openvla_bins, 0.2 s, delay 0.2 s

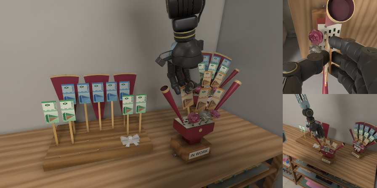R 162 -26 554, 20 78 60, -39 -49 78, 0, tips 0 -11 175, 30 6 178, 0 8 178, -30 7 178. Base. Camera 490, 3 -94 -33

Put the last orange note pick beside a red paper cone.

128 131 131 128 129 128 0 128 128 128 128 128 128 128 128 128 128 128 128 128 128 128
